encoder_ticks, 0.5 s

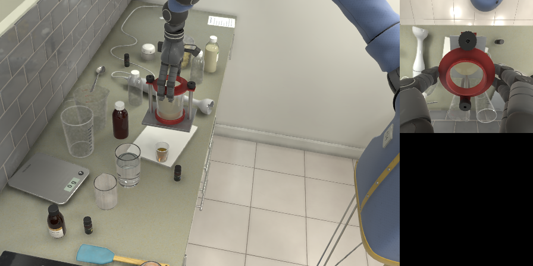R joints 126 36 -127 100 -72 25 60, 797 -275 1179, 0 0 -100, 4 100 0, 107, tips 0 -67 176, 15 61 178, -15 62 178. Torso joints 773. Base. Camera 559 892 2022, 8 -75 -66, -98 -18 8
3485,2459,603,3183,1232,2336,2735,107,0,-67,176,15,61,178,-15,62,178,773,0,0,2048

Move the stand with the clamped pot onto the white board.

3426,2509,589,3158,1247,2277,2772,91,0,-31,174,15,33,176,-15,35,176,773,0,0,2048
